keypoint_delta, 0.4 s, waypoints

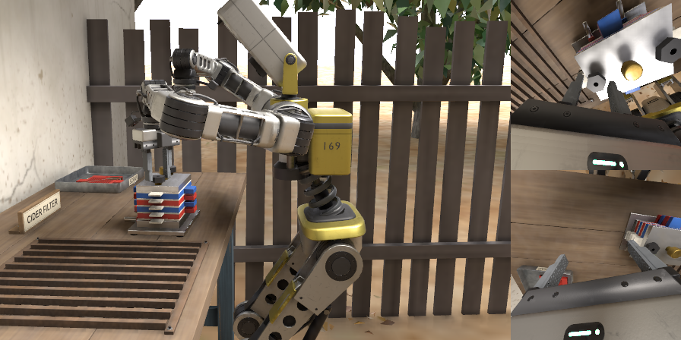R -209 230 1641, 0 100 0, 26 0 -97, 110. L -248 308 1367, 0 100 0, 71 0 70, 44. Base. Camera 461, 0 21 98, 100 0 0

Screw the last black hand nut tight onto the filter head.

R500500499501500501499501501 L499455471517499569482499432 B500500500
